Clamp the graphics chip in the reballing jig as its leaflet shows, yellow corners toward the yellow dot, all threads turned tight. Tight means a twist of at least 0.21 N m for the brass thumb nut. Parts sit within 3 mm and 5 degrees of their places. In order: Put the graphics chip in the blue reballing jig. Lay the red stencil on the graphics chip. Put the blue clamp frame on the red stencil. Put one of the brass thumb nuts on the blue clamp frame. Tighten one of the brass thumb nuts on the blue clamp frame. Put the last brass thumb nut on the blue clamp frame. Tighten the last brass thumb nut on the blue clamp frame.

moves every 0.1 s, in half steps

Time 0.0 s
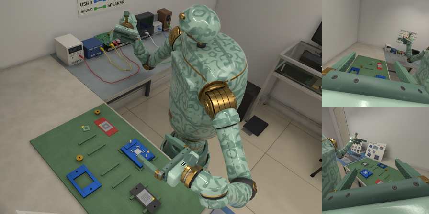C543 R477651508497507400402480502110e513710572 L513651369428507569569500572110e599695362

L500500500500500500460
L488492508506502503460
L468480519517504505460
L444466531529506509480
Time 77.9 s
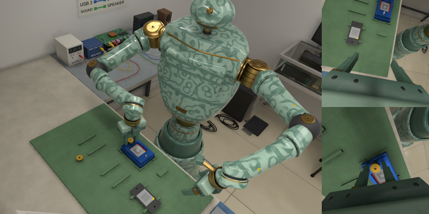C543 R495722427499600500582501558037e452671485 L555701367464587534568500573093e635635384

R500498500500390500500e510518504
R502500500500388500500
R502500500500390500500
R500498500500390500500e510520504
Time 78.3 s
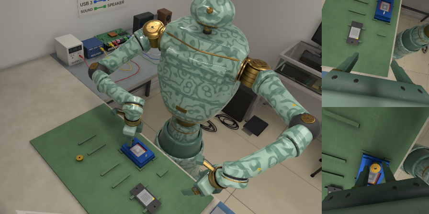C543 R495722427499600500511500599037e453675486 L555701367464587534568500573093e635635384

R500498502500390500500
R500500502500388500500
R500500500500390500500e512520502
R500500500502390500500
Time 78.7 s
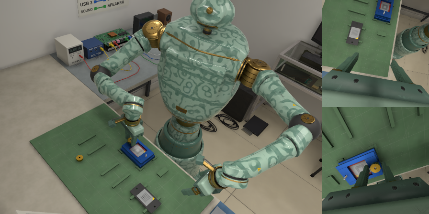C543 R495722427499600500434499575037e456679486 L555701367464587534568500573093e635635384

R500500500500390500500
R500498500500390498500e515522505
R502500502500388498500
R502500502500390500500
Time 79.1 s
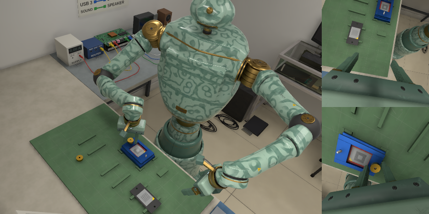C543 R495722427499600501400499501037e459684487 L555700367464587534568500573093e635635384

R500500500500388500500e516520503
R500498500500396500500e506508501
R500498502500436500500
hold
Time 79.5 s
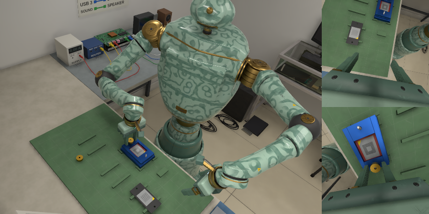C543 R495722427499600501423499436037e460686487 L555701367464587534568500573093e634635384

R500500500500498500500
hold
R502500500500504500463
R500498500500516500500
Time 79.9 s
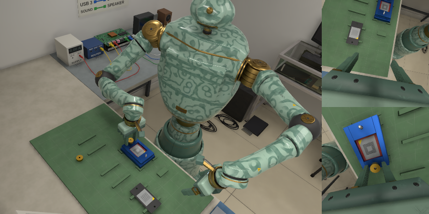C543 R495722427499600501423499436034e460686487 L555701367464587534568500573093e634635384

R500498500500534500500
R500498502500568502500
R500498502500598502500
R500498502498610502500e486480498
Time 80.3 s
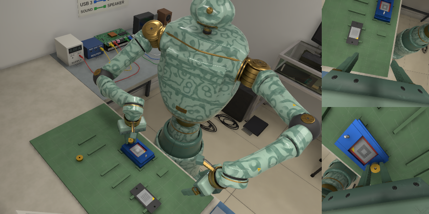C543 R495722427499600501402499478025e458682487 L555701367464587534568500573093e635635384

R500498502498612502500
R500498502500610502500
R500498502500610502500e490482496
R500500502500612502500
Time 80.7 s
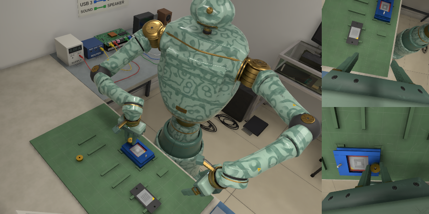C543 R495722427499600500419499559025e455678486 L555701367464587534568500573093e635635384

R500500502500612502500
R500500502500612502500
R500500502502612502500e493484493
R500500502502612502500
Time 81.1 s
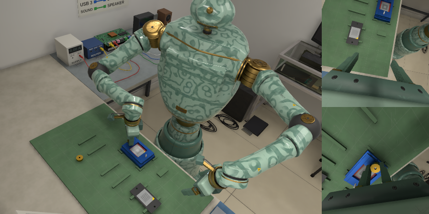C543 R495722427499600500491500600025e453674486 L555701367464587534568500573093e634635384

R500500502500612502500
R500500500500612502500
R500500500500612502500e497486493
R500500500500612502500
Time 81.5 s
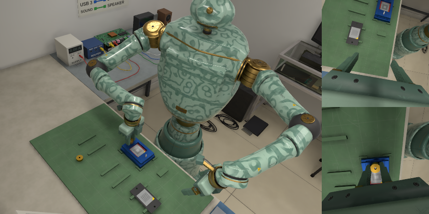C543 R495722427499600500568501573025e451670485 L555701367464587534568500573093e635635384

R500500502500612502500
R500500502500612502500
R500500502500612502500e497486495
R500500502500612502500
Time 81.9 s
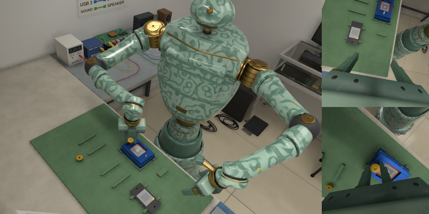C543 R495722427499600500600501497025e450667484 L555701367464587534568500573093e635635384

R500500500500612502500
R500500502500612502500
R500500502500610502500
R500500502502612502500e499488494
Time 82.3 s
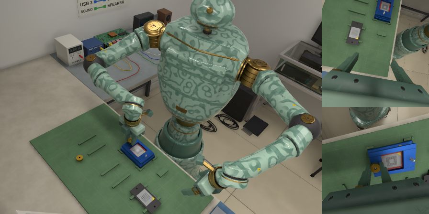C543 R495723427499600500564501423025e449662483 L555701367464587534568500573093e634635384

R500500502502606502500
R500500502502566502500
hold
hold
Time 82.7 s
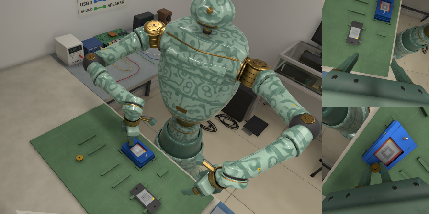C543 R495723427499600500519500402025e449661482 L555701367464587534568500573093e634635384

hold
R500498502502484502512
R500498502502464500500
R500498502500432500500
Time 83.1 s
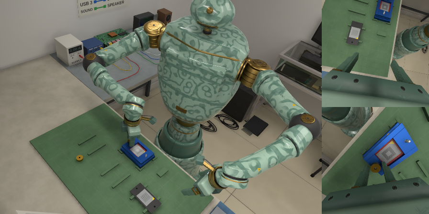C543 R495722427499600501531501405037e449661482 L555701367464587534568500573093e634635384

R500498500500404500500
R500498500500390500500e506520503
R500500500502388498500
R500500500502388498500
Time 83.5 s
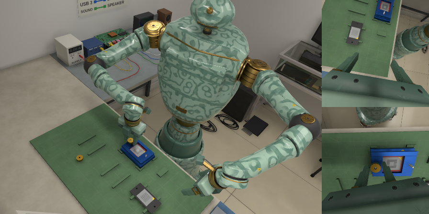C543 R495722427499600501589501455037e450665483 L555701367464587534568500573093e635635384

R502500500500386500500
R500498502500388500500
R500500502500388500500e507522507
R500500500500388498500
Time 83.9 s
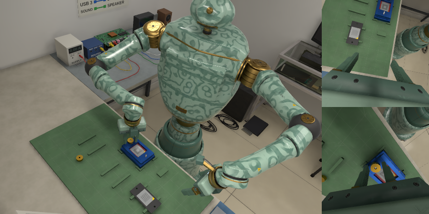C543 R495722427498600500593501538037e451668484 L555701367464587534568500573093e635635384

R502500500500388498500
R502498500500388500500
R500498500500388500500e508520503
R500500500500388500500
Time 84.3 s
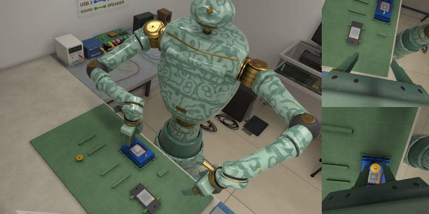C543 R495722427499600500532500595037e452672485 L555701367464587534568500573093e634635384

R502500502500388500500
R502498502500386500500
R500500502500388498500e511520504
R500500500500388498500
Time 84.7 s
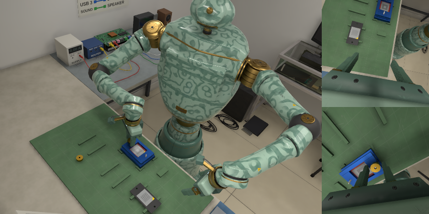C543 R495722427499600501450499587037e454676486 L555701367464587534568500573093e635635384

R500500500500388500500
R500500500500388500500e512522502
R500498500500388500500
R500498502500388500500
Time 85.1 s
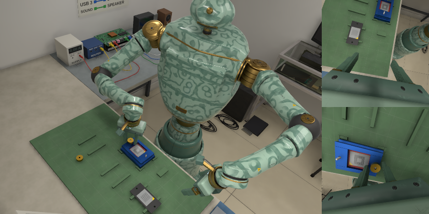C543 R495722427499600501402499519037e456680486 L555701367464587534568500573093e635635384

R500498502500388500500e515522505
R502500502500388498500
R502500500500396498500
R500500500500436500500
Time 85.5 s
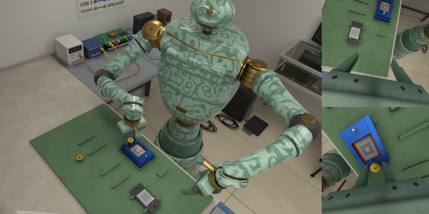C543 R495722427499600501420500441037e459685487 L555701367464587534568500573093e635635384

R500500500500478500500
hold
hold
R500498500500516502463
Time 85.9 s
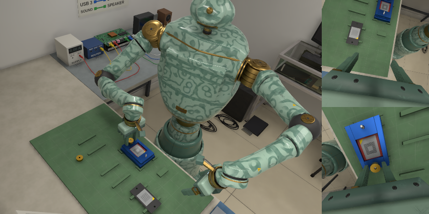C543 R495722427499600501426500433037e460685487 L555701367464587534568500573093e635635384

R500498500500536502500
R500500502500568500500e494492499
R500500502500598500500
R500500502500612502500
